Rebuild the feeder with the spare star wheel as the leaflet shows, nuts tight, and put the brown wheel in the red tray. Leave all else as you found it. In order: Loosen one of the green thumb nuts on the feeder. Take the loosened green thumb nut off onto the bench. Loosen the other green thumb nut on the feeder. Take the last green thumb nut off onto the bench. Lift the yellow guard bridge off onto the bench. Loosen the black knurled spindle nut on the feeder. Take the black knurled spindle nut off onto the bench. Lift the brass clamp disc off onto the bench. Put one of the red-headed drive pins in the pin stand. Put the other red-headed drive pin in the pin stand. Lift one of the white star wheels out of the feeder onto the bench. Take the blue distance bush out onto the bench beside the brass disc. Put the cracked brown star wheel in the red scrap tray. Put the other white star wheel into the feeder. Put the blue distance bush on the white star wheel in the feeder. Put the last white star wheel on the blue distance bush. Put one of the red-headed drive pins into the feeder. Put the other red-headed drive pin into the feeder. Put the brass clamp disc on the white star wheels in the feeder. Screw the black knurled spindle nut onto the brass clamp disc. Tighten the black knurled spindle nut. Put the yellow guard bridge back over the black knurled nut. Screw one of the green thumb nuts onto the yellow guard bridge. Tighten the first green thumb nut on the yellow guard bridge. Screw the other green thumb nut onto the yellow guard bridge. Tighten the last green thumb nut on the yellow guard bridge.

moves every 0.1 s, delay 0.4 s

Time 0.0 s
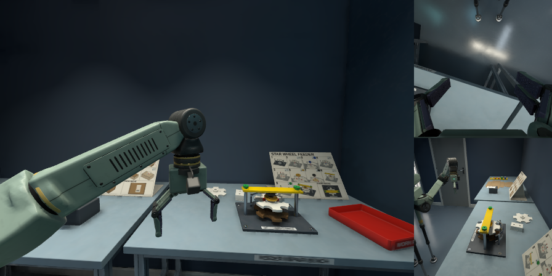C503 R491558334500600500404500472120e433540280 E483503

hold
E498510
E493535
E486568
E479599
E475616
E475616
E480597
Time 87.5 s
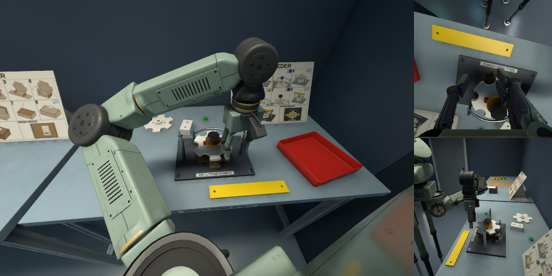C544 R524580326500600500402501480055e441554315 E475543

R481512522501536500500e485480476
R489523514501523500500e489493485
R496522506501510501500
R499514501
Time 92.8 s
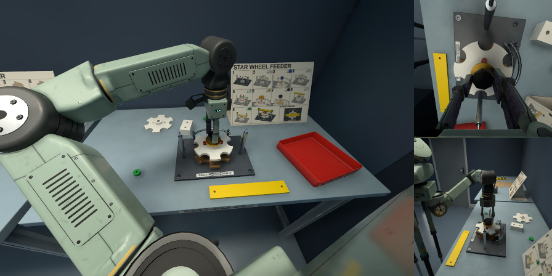C544 R508583344500600500484500599042e433536296 E475543

R500500500500556501500e499518511
R500500500500555501500e501509507
R500500500500556500500e500500500
R500500500500555500500e500501500
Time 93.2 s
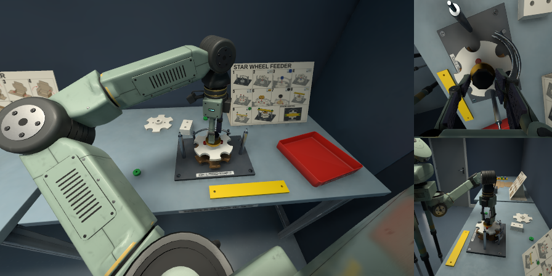C544 R508583344500600500536500593051e432544301 E475543

R500500500500556500500e500501500
R500500500500557500500e500499500
R500500500500556500500e500501501
R500500500500556500500e500500500
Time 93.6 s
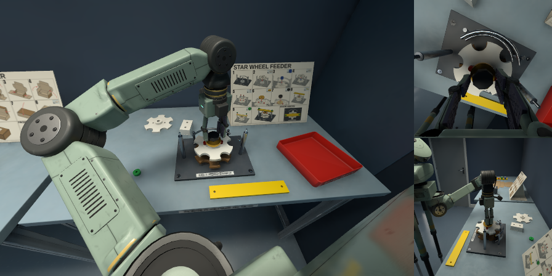C544 R508583344500600500593500538051e432549304 E475543

R500500500500556500500e500496497
R500500500500556500500e500499499
R500500500500557500500e500498499
R500500500500556500500e500501501
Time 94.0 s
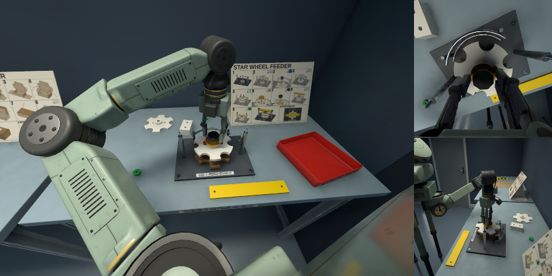C544 R508583344500600500591500458051e432549305 E475543

R500500500500555500500e499501500
R500500500500557500500e500500500
R500500500500555500500e500502501
R500500500500555500500e500500500
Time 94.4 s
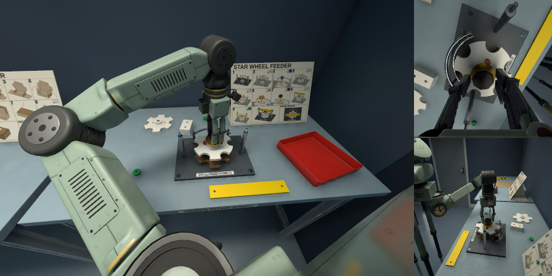C544 R508583344500600500530500405051e432548304 E475543

R500500500500556500500e500501501
R500500500500557500500e500500500
R500500500500556500500e500499499
R500500500500556500500e500498499
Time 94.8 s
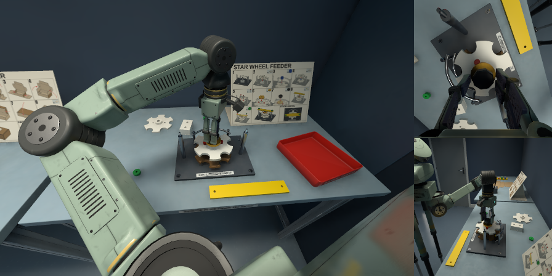C544 R508583344500600500452500413051e432549304 E475543

R500500500500557500500e500498499
R500500500500557500500e500503502
R500500500500556500500e500504502
R500500500500551500500
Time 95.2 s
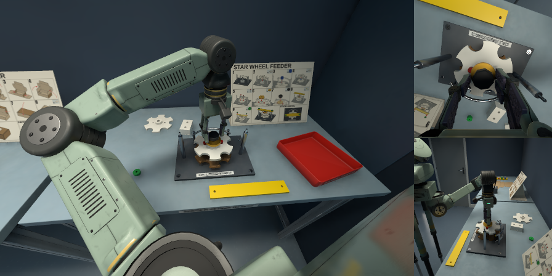C544 R508583344500600500403500476051e432549304 E475543

R500500500500533500500e501508505
R500500500500512500500
hold
hold
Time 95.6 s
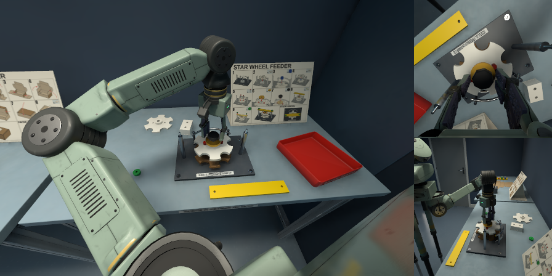C544 R508583344500600500417500555051e432550305 E475543

R500500500500477500460
R500500500500454500460
R500500500500444500460
R500500500500444500460
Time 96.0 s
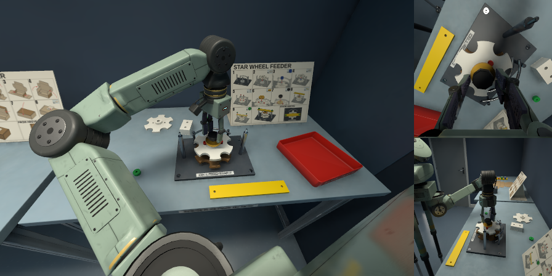C544 R508583344500600500436500577051e432552306 E475543

R500500500500443500490e502483490
R500500500500445500490e501491494
R500500500500444500490e501496498
R500500500500443500500e500502502
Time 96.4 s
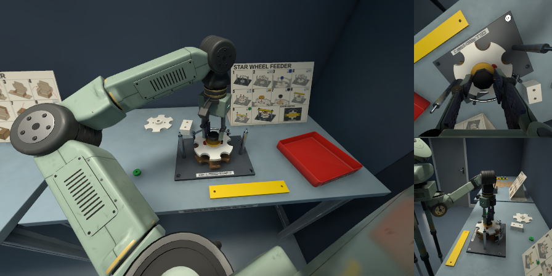C544 R508583344500600500406500535043e432545302 E475543

R500500500500444500500e500500500
R500500500500445500500e501498499
R500500500500445500500e500499499
R500500500500444500500e500500500
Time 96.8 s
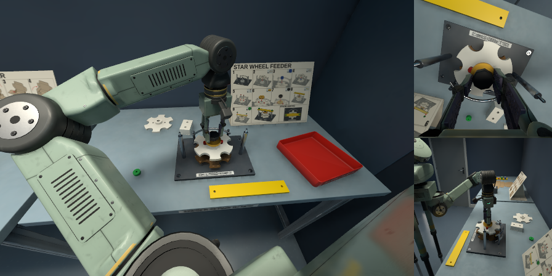C544 R508583344500600500411500455042e432540299 E475543

R500500500500443500500e500500500
R500500500500444500500e500500500
R500500500500443500500e500500500
R500500500500443500500e500501501
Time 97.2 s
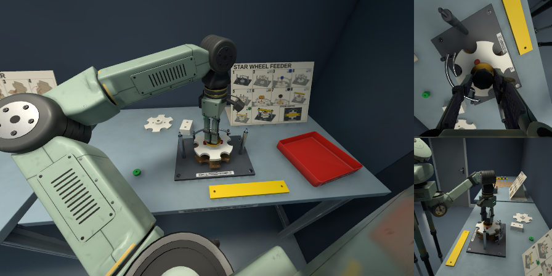C544 R508583344500600500472500404042e432540299 E475543

R500500500500445500500e499501500
R500500500500445500500e500500500
R500500500500444500500e500500500
R500500500500443500500e500500500
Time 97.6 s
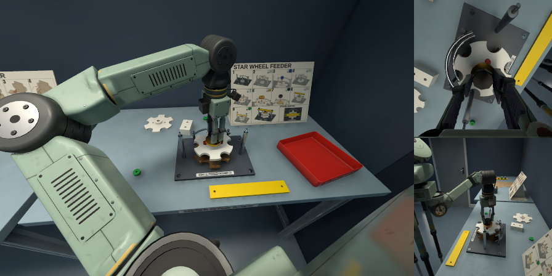C544 R508583344500600500552500415042e433540299 E475543

R500500500500444500500e500500500
R500500500500444500500e500500500
R500500500500444500500e500500500
R500500500500444500500e500500500
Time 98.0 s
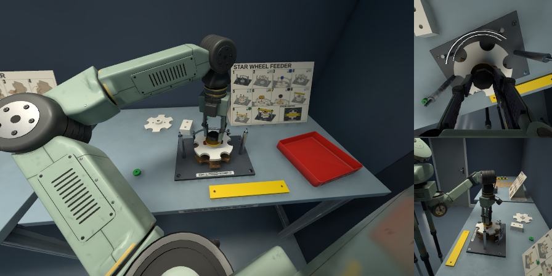C544 R508583344500600500598500480042e433540299 E475543

R500500500500444500500e500500500
R500500500500444500500e500500500
R500500500500444500500e500496497
R500500500500449500500
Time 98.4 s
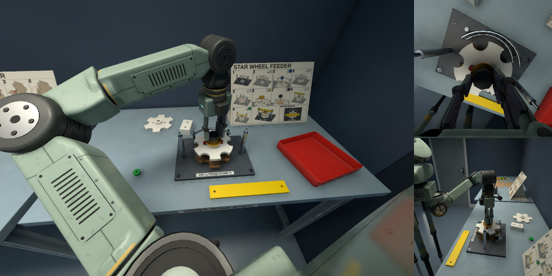C544 R508582344500600500581500558042e432540299 E475543

R500500500500466500500
Re501496498
hold
R500500500500500500500
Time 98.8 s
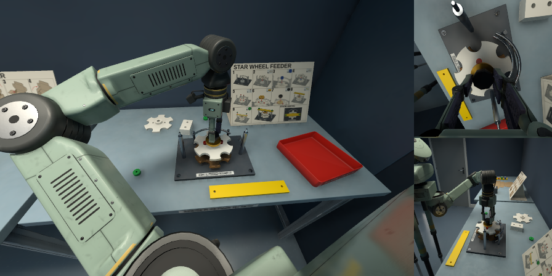C544 R508582344500600500513500599042e433539298 E475543

hold
R500500500500504500510
R500500500500523500509
R500500500500543500500
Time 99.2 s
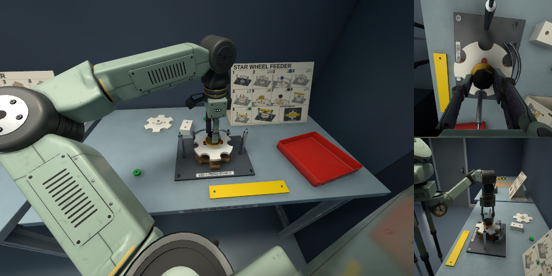C544 R508583344500600500484500599042e433536296 E475543

R500500501500554500500e498528518
R500500500500557500500
R500500500500556500500e500518511
R500500500501556501500e501508506
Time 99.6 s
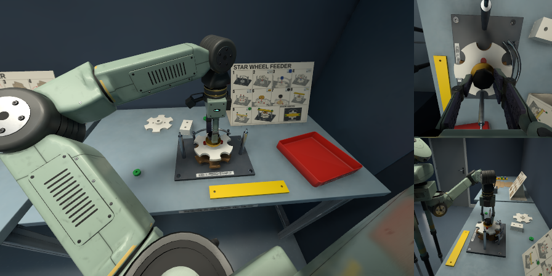C544 R508583344500600500497500600046e433538298 E475543

R500500500501557501500e501500501
R501500500500556500500e500501501
R500500500500555500500e500501500
R500500500500555500500e500500500
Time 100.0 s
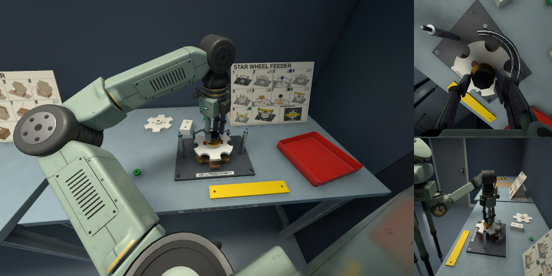C544 R508582344501600500569500572051e432548304 E475543

R500500500500556500500e500502501
R500500500500557500500e500499500
R500501500500555500500e500495497
R500500500500556500500e501499500
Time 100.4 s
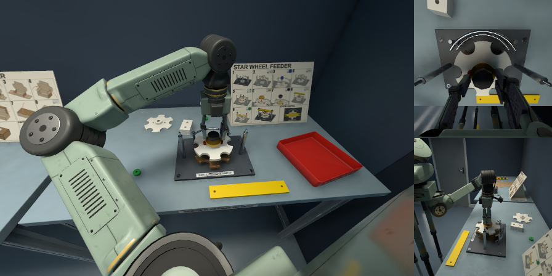C544 R508582344500600500600500498051e432549304 E475543

R500500500500556500500e500499499
R500500500500556500500e500501501
R500500500500556500500e501500501
R500500500500556500500e500500500
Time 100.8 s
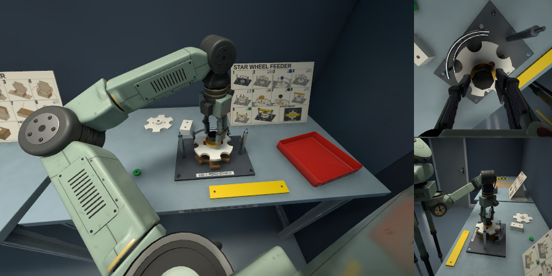C544 R508583344500600500566500425051e432548304 E475543

R500500500500555500500e500502501
R500500500500555500500e500500500
R500500500500555500500e500502501
R500500500500556500500e500500500
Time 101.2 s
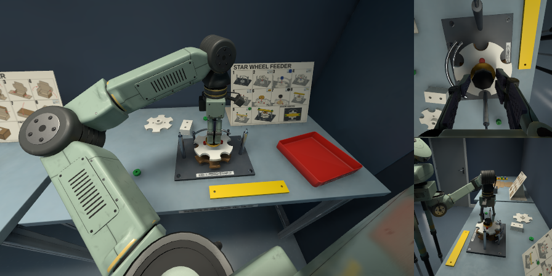C544 R508583344500600500490500401051e432549304 E475543

R500500500500556500500e500500500
R500500500500557500500e500498499
R500500500500556500500e500498499
R500500500500557500500e501502502
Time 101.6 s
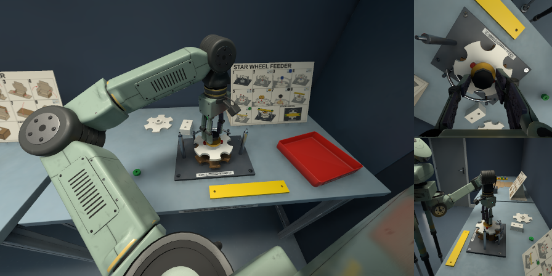C544 R508582344500600500421500439051e432549304 E475543

R500500500500556500500e500503502
R500500500500551500500
R500500500501533500500
R500500500501513500500
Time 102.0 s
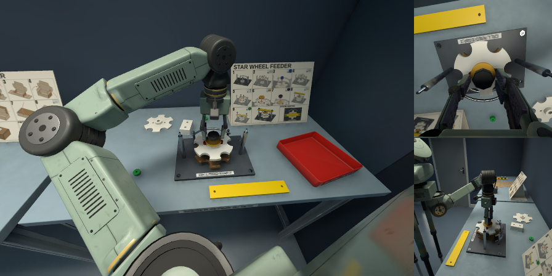C544 R508582344500600500401500516051e432549304 E475543

R500500500
R500500500
R500500500499496500460e500495497
R500500500499477500460
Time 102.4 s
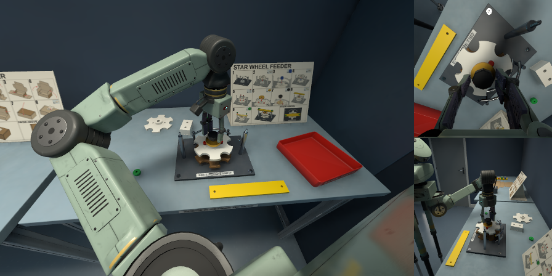C544 R508583344500600500435500576051e432553306 E475543

R500500500500456500460
R500499500501446500460
R500500500500445500490e501472483
R500500500500445500490e502480488
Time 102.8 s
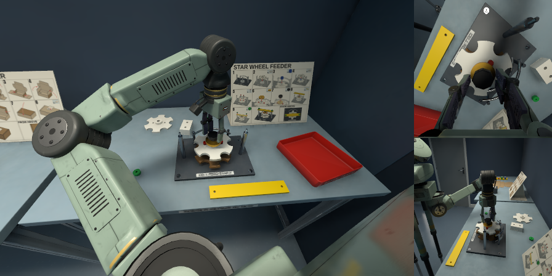C544 R508582344500600500435500576050e432552306 E475543

R500500500500443500490e501491495
R500500500500444500500e500500500
R500500500500444500500e500500500
R500499500500444500500e501500500
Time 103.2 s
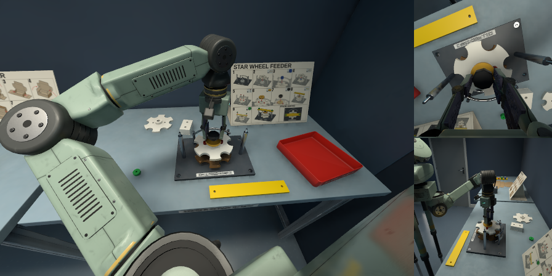C544 R508582344500600500401500515042e432542300 E475543

R500499500500443500500e500500500
R500499500500444500500e500500501
R500499500500444500500e500499500
R500499500500444500500e500500500
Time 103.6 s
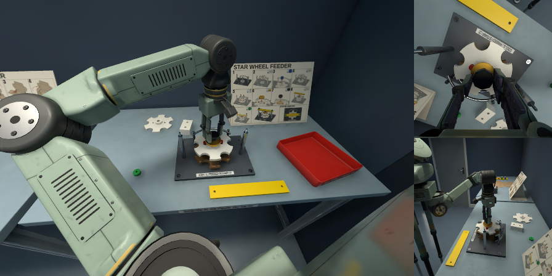C544 R508582344500600500421500438042e432540299 E475543

R500499500500444500500e500500500
R500499500500443500500e500500500
R501499500500443500500e500500500
R501499500500444500500e500500500
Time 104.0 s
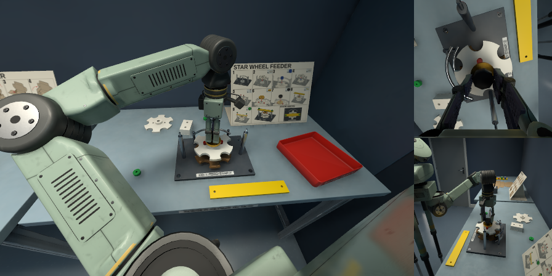C544 R508582344500600500492500400042e433540299 E475543

R500499500500444499500e500500500
R500499500500444499500e499500499
R500499501500443500500e500500500
R500499501500443500500e500500500
